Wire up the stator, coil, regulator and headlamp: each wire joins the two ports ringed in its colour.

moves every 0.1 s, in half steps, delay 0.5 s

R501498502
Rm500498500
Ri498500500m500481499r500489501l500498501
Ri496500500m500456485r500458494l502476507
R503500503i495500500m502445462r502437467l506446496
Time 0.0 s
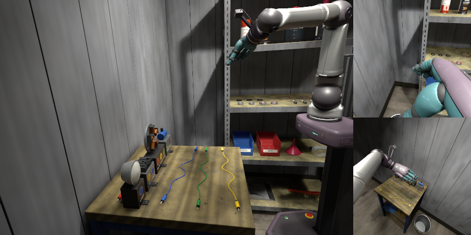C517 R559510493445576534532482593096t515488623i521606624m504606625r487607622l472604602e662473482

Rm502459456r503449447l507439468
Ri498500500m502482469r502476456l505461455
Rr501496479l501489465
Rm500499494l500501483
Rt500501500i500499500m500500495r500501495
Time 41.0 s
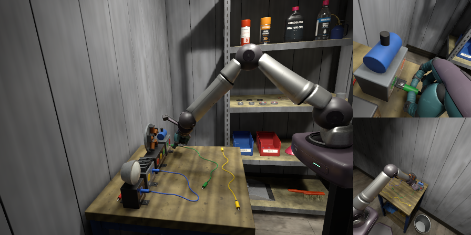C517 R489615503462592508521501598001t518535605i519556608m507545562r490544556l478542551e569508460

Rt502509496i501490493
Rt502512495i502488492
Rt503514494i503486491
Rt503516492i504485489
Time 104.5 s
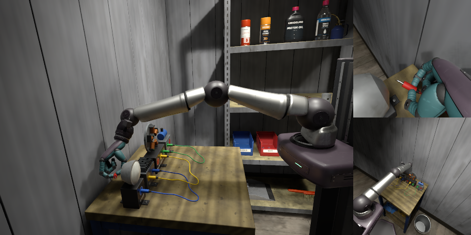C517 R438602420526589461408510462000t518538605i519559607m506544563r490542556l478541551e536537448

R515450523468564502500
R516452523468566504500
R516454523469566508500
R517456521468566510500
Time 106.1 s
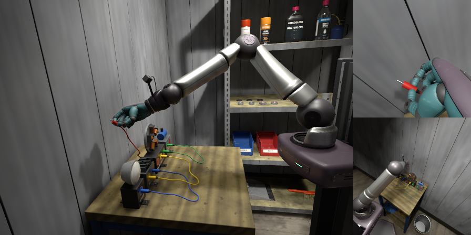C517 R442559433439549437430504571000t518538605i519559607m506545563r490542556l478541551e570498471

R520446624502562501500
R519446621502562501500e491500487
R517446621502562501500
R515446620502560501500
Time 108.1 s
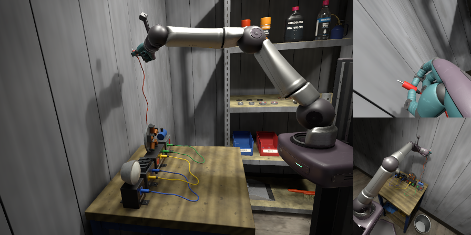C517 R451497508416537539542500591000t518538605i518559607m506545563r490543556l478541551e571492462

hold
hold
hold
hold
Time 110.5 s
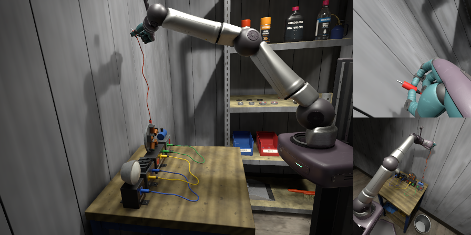C517 R452477513415532542544500590000t518538605i519559607m506545563r490543556l478541551e567494459

hold
hold
hold
hold
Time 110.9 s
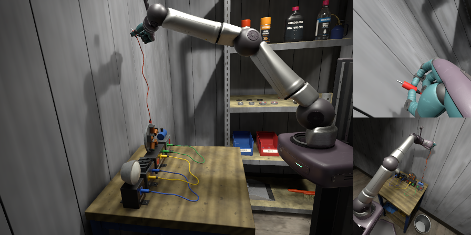C517 R452477513415532542544500590000t518538605i519559607m506545563r490543556l478541551e567494459

hold
hold
hold
hold
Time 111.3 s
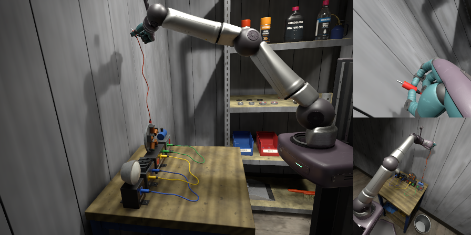C517 R452477513415532542545500590000t518538605i519559607m506545563r490543556l478541551e567494459

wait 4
Re496494484
Re497490472
R502498499e497488464
Re497488464
Re495490465
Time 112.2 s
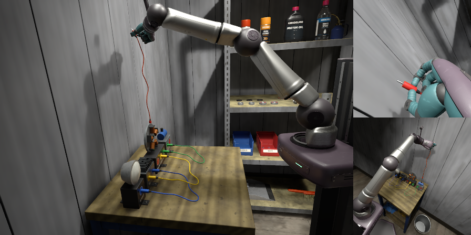C517 R452477513415532542544500590000t518538605i519559607m506545563r490543556l478541551e567494459

Re495492465
Re492494467
Re492496467
Re492498467
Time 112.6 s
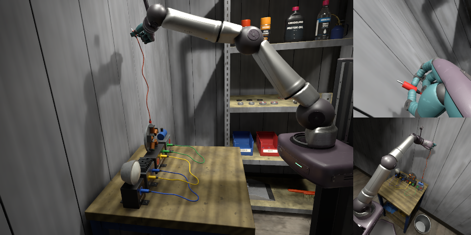C517 R452478513415531542544500590000t518538605i519559607m506545563r490543556l478541551e567493456

Re490498468
R509496498
R515496498
R530492496t502515491i504482486
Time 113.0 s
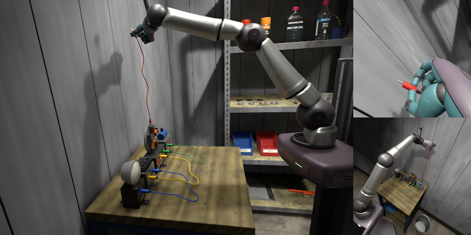C517 R452478513415531542544500590000t518538605i519559606m506545563r490543556l478541551e567491450

R545490494498502499500
R565486489499502498500
R581482483e578450474
R599482479499500496500e598444469
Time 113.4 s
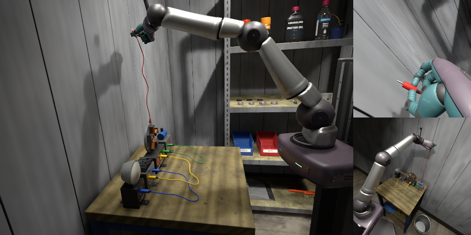C517 R452477512415531542544500590000t518538605i519559606m506545563r490543556l478541551e566490445

R614486477497498495500e612446468
R631494478494498490500e626450470
R643504477493498488500
R652518475492498485500
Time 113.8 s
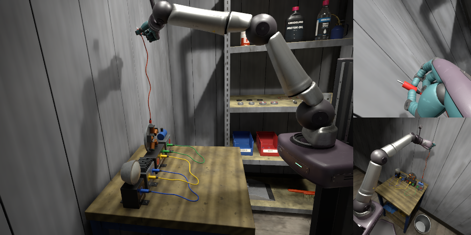C517 R460476511415532543545500589000t518538605i518559606m506545563r490543556l478541551e573485443

R656532476490498483500
R653548478489498478500
R647562478488498474500
R633578474487496472500
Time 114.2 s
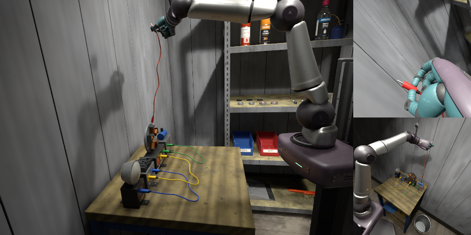C517 R479474507416536542544500590000t518538605i518559606m506545563r490543556l478541551e591476438

R617592468487494472500
R596602458487494472500
R577608446487492472500
R556610432488492474500
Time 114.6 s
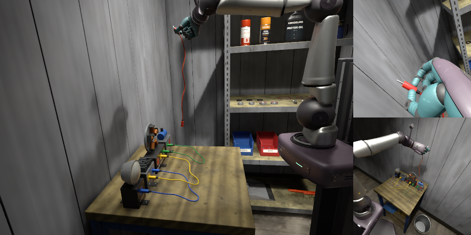C517 R504480503420546538543500590000t518538605i518559606m506545563r490543556l478541551e615471432

R539612419490490476500
R518612405491488479500
R500612394493486481500
R482612383494486484500
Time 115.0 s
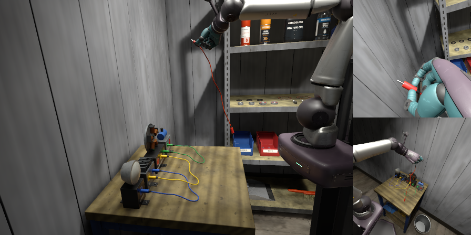C517 R523496497427560532540500592000t518538605i518559606m506545563r490543556l478541551e633473427

R468612375495486486500
R459612371495486486500
R453612369495484486500
R449614376495484488500
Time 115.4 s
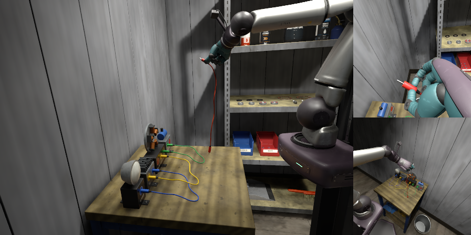C517 R530515483434571525534500594000t518538605i518559606m506545563r490543556l478541551e642475425

R448616386497484489500
R445618404496486491500
R444620425496488491500
R441622449496490491500
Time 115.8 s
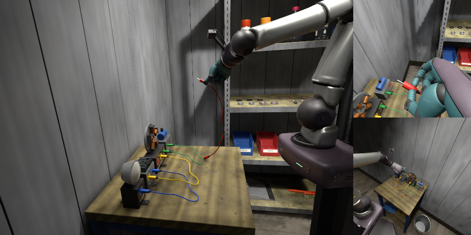C517 R525534462438576518527499596000t518538605i518559606m506545563r490543556l478541551e637473428

R441624473497492489500
R441624496499494489500
R441622519499498489500
R442618538498500491500
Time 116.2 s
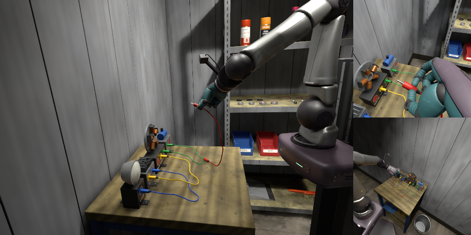C517 R516554443442581512519499598000t518538605i518559606m506545563r490543556l478541551e619471431

R444612555498504491500
R447606566498506491500
R450598569498506493500
R453588566498506493500
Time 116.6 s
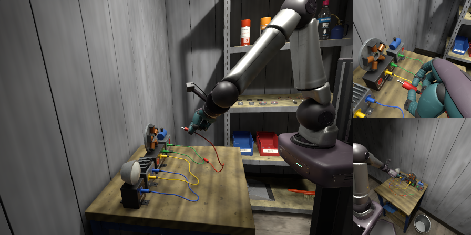C517 R505575438447584508515499599000t518538605i518559606m506545563r490543556l478541551e596474431

R457578559499508496500
R461566545499506496500
R467556537499506498500
R474544528499506498500
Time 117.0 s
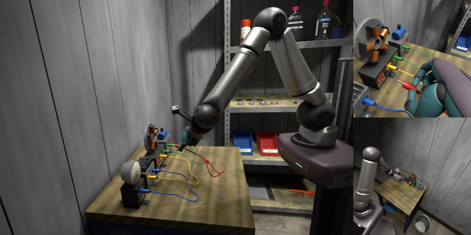C517 R496594446452587509517499599000t518538605i518559606m506545563r490543556l478541551e575483432

R478536521
R484528514
R487522509
R493516504
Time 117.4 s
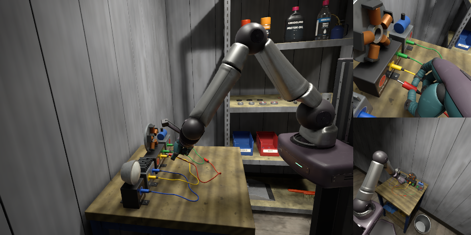C517 R488607456455589510521500598000t518538605i518559606m506545563r490543556l478541551e562492435

R495510503
R498506501
hold
R502500501
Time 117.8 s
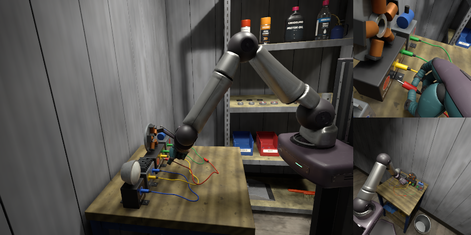C517 R485614459456589510523500597000t518538605i518559606m506545563r490543556l478541551e556498437

hold
hold
hold
hold
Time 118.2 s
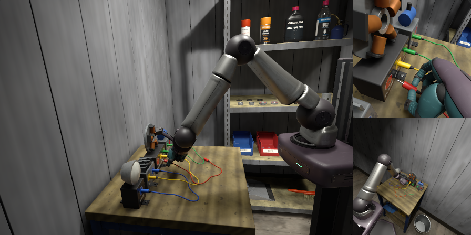C517 R483616459456589510523500597000t518538605i518559606m506545563r490543556l478541551e554500437

hold
R500498500498498493500
R498496501498496485500
R496494501494492476500t501515492
R494494500494490469500
R494494500494490469500
R494496498495490474500
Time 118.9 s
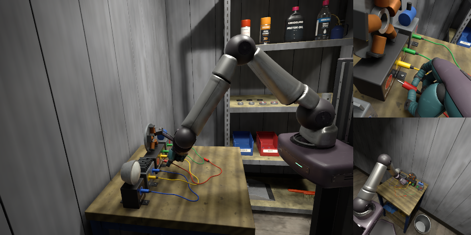C517 R483616459456589510523500597000t518538605i518559606m506545563r490543556l478541551e554501437

R498498499496494482500
hold
hold
R502498501
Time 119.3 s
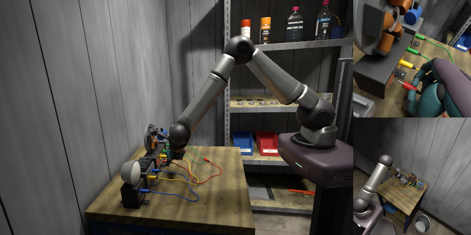C517 R483615459468595506519500598000t518538605i518559606m506545563r490543556l478541551e554501440

hold
hold
R498498501
R495498503
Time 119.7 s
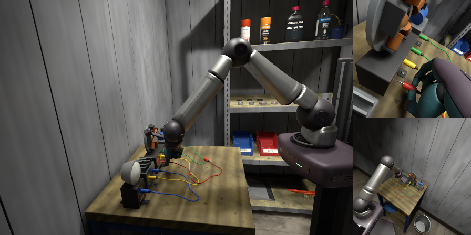C517 R482615459478597503515500599000t518538605i518558606m506545563r490543556l478541551e553503443

R491498504
R489498503
R489498503
R491498502
hold
R498498501
hold
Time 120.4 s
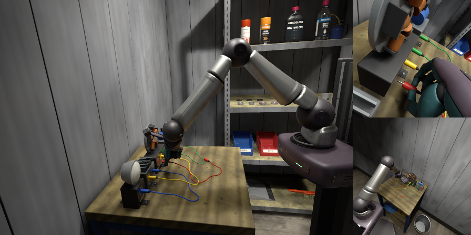C517 R482615459478597504515500599000t518538605i518558606m506545563r490543556l478541551e552503443

hold
hold
R500498500
R498496499
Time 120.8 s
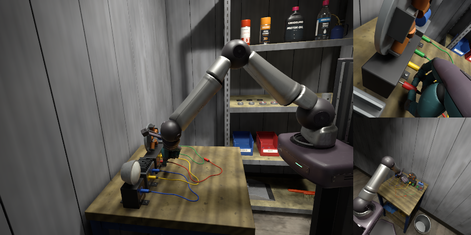C517 R480615459478598504515500599000t518538605i518559606m506545563r490543556l478541551e552504443

R494496500
R489496501
R487496501
R487496501
R492498500
R492496500
R492496500
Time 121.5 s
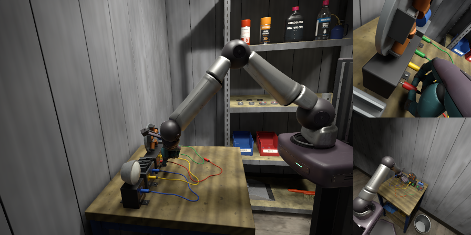C517 R480615459478598504516500599000t518538605i518559606m506545563r490543556l478541551e552504443

R490496499
R487496501
R485496500
R481496501
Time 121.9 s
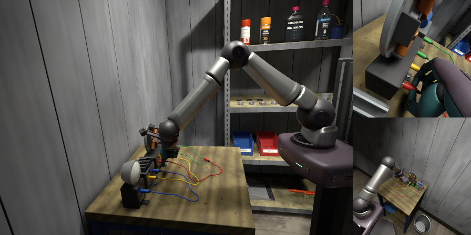C517 R478615460478598504516500599000t517538605i518559606m506545563r490543556l478541551e551505443

R481496501
R481496501
R482494499
hold
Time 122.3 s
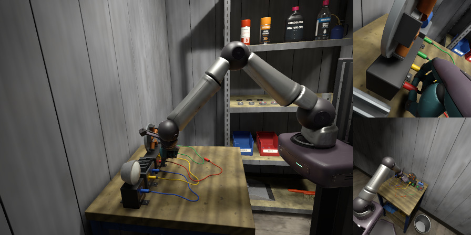C517 R478615460478598504516500599000t517538605i518559606m506545563r490543556l478541551e551505443

Rt505517489i504483489
hold
hold
R494496500
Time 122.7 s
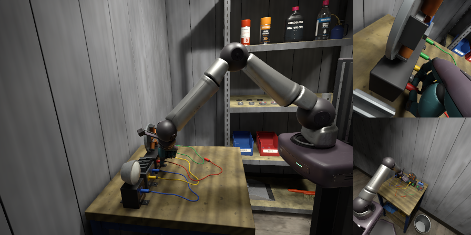C517 R476615460478598504516500599000t516538605i518559607m506545563r490543556l478541551e550506443

R500496500
R506498500
R509498498
hold
hold
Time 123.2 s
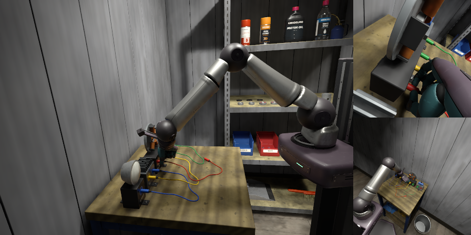C517 R476615460478598504516500599000t515538605i518559607m506545563r490543556l478541551e550507443

hold
Rt502513492i503486492
Rt501505498i501495498
R504498501t500499500i500501500
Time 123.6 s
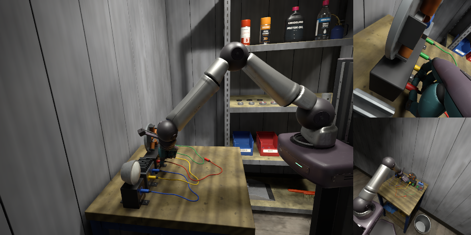C517 R477615460478597504516500599000t516538605i518559607m506545563r490543556l478541551e550506443

Rt500497500i500503500
Rt500495500i499504500
hold
Rt500497500m500500501r500500501l500500501
Rt501497501i500501500m500499505r500498504l500500503
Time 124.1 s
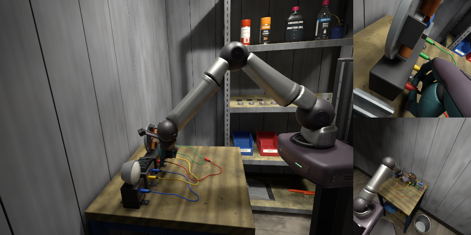C517 R477615460478597504515500599000t517538605i518559607m506545563r490543556l478541551e551505443

Rt501497501m500500506r500499504l500499503
Rm500500506r500498506l501498505
R502494501t500498500i500501500m500500506r500499505l500499503
R506486500499502502500t500498500m500499505r500500504l500500503
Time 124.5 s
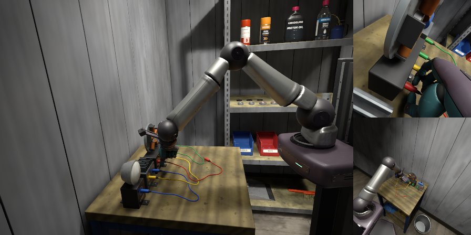C517 R477615460478597504515500599006t516533605i518563607m506545563r490543556l478541551e551505443

R515478498501506504500i500502500r500500502l500500502
R533468501502512507500r500500502
R553462504502516509500t500499500
R577464513502520509500l501500501
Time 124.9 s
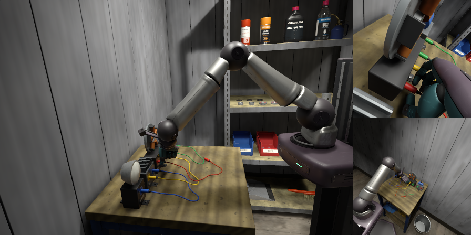C517 R477615460478597504515500599009t517530606i518564607m506544570r490541561l478540556e551505443

R598472522501520511500r500500501
R613488535504520509500
R621500543504518509500l500499501
R626508547504516509500
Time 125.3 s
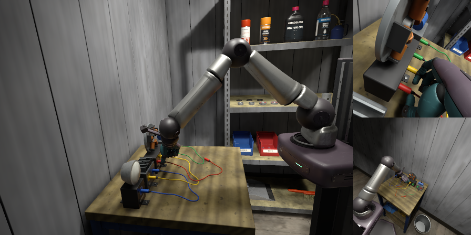C517 R480611460476597505519500598011t517529606i518566607m506543574r490540565l478540558e553503443

R628512547502516509500
R626514547502516507500
R618518545504518507500
R601528540504520509500
